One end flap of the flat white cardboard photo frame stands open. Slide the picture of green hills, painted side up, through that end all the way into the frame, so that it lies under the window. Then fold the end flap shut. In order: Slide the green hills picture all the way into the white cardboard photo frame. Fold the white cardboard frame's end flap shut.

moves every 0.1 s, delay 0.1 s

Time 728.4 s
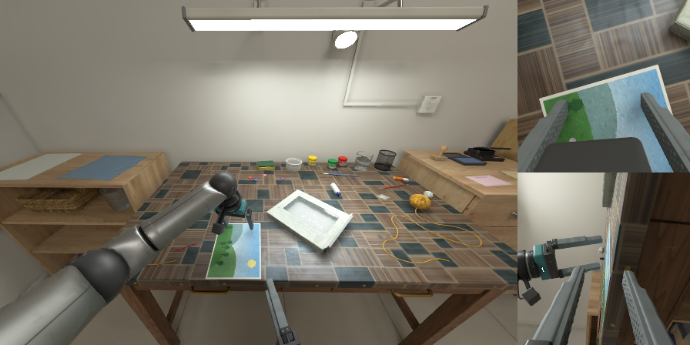C530 R507618310475500597500600500042e538594192 L481615360507594534598499481080e433571290

L500505500
L500505500
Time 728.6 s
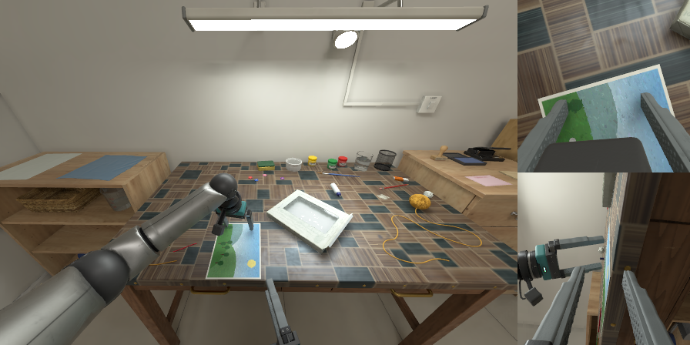C530 R507618310475500597500600500042e538594192 L481616360507594534598499481080e433571290

L500505499
L500505499
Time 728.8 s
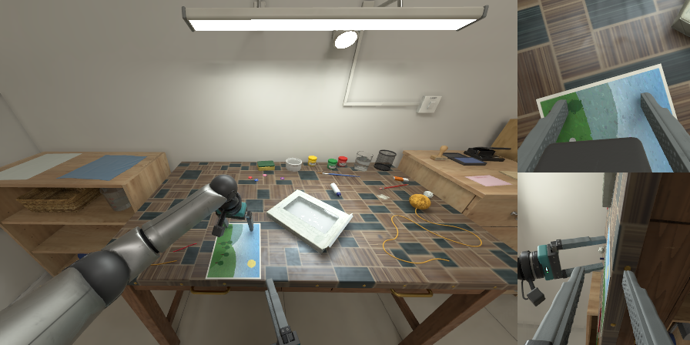C530 R507618310475500597500600500042e538594192 L481617360508594534598499481080e433572290

L500505500
L500500500
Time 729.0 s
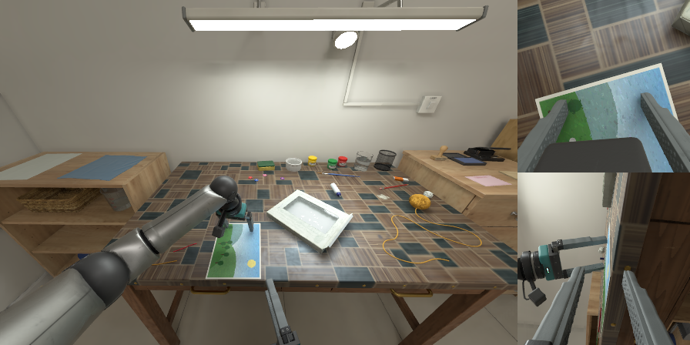C530 R507618311475500597500600500042e538594192 L481618360507594534598499481080e433572290

hold
hold
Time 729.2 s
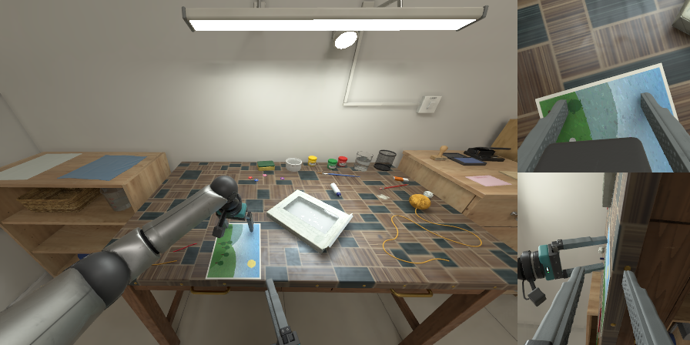C530 R507618310475500597500600500042e538594192 L481617360507594534598499481080e433572289

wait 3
L500502500
L501504499
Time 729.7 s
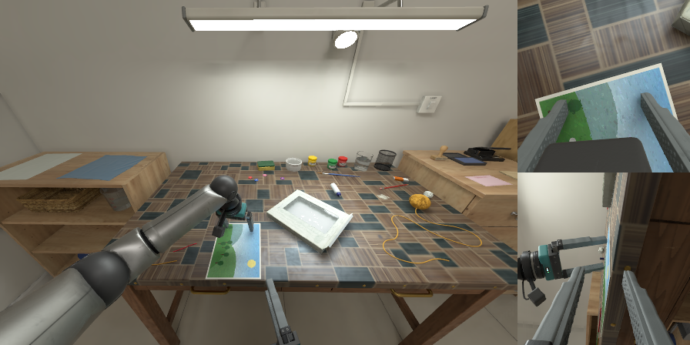C530 R507618310475500597500600500042e538594192 L481617360507594534598499481080e433572290

L507504495500497500500
L514504490499494500500
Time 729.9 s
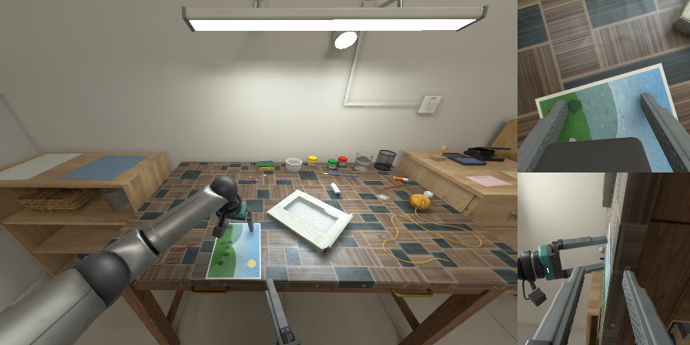C530 R507618310475500597500600500042e538594192 L481618360507594534598499482080e433572290

L520504485499491500500
L522503482499489499500
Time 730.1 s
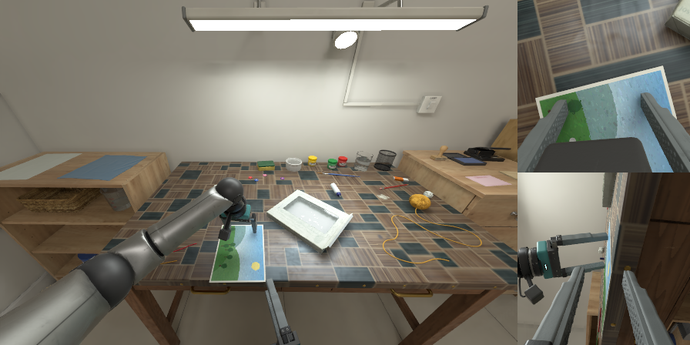C530 R507618310475500597500600500042e538594192 L485618358505594534599500487080e435573290

L524503481499489499500
L524503482499489499500
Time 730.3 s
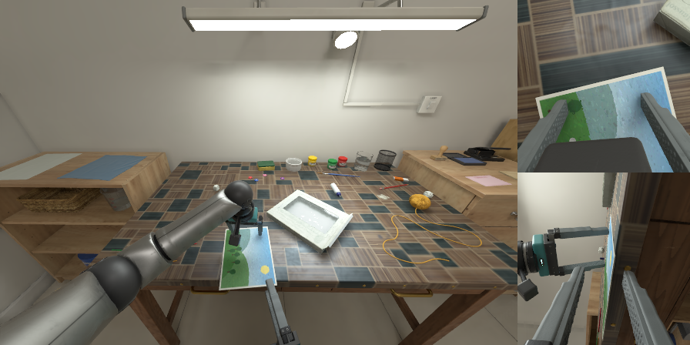C530 R507618310475500597500600500042e538594192 L489618354502594535600500495080e438575289

L522503484500490499500
L518501486500492499500
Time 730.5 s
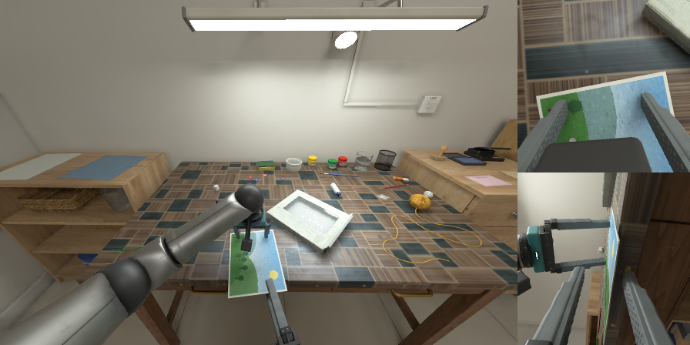C530 R507618310475500597500600500042e538594192 L494618351499594535600500503080e442576289

L511491491499495499500
L504482497
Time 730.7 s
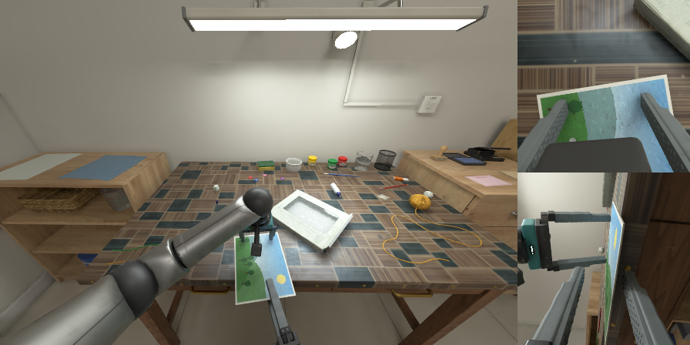C530 R507618310475500597500600500042e538594192 L497618348498594535600500508080e445577289

L500484500
L500494500
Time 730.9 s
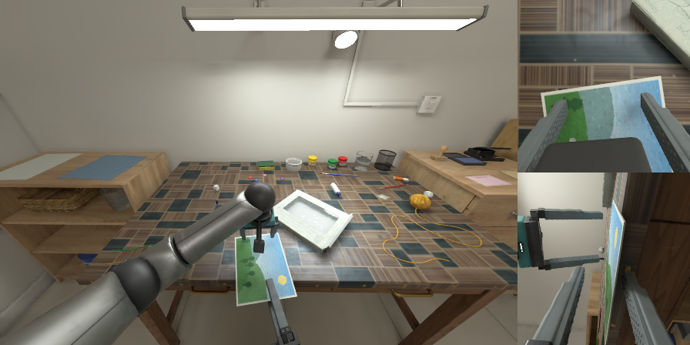C530 R507618310475500597500600500042e538594192 L498613348498594534600499509080e446576290

hold
hold
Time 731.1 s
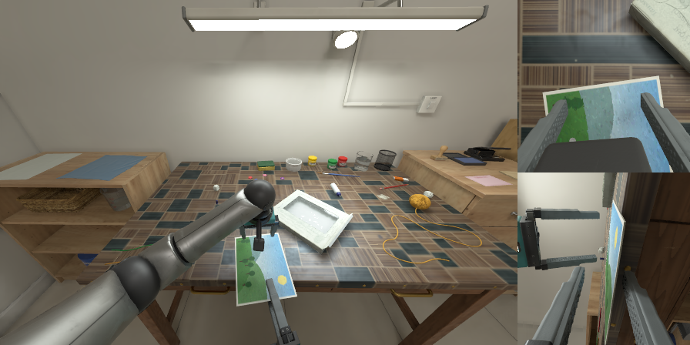C530 R507618310475500597500600500042e538594192 L498613348498594534600499509080e446576290

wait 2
Re508502502
hold
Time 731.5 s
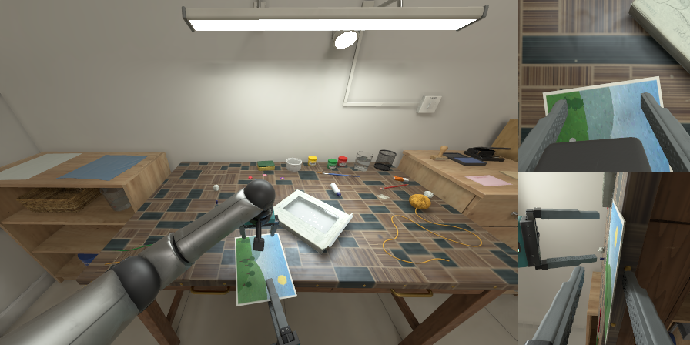C530 R507618310475500597500600500042e538594192 L498613348498594534600499509080e446576290

Re510502503
R499500500
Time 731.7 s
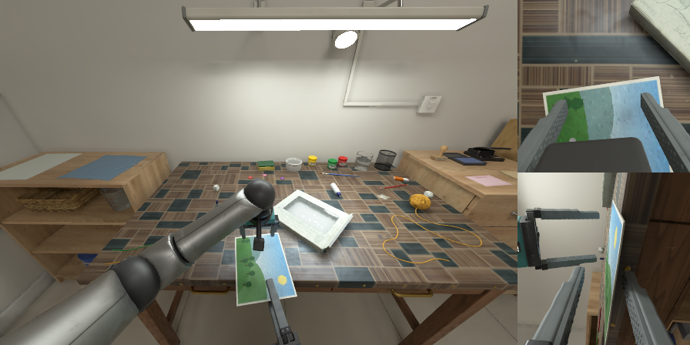C530 R507618310475500597501600500042e540595192 L498613348498594534600499509080e446576290

R497501499500500500488e507501502 L501496500
R493503497e502501501 L502489501
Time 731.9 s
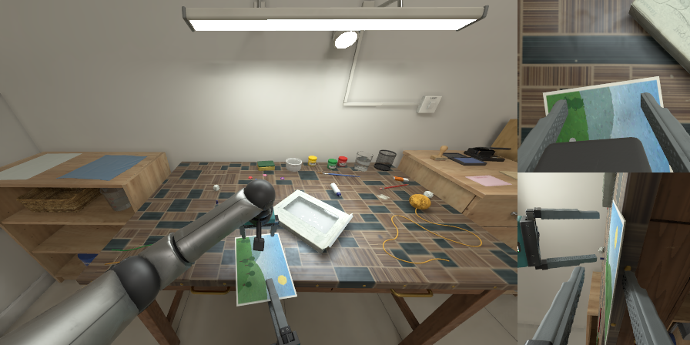C530 R507618311476500597501600500042e542595193 L498613348498594534600499509080e446576290

R493504496 L503488501
L501494500
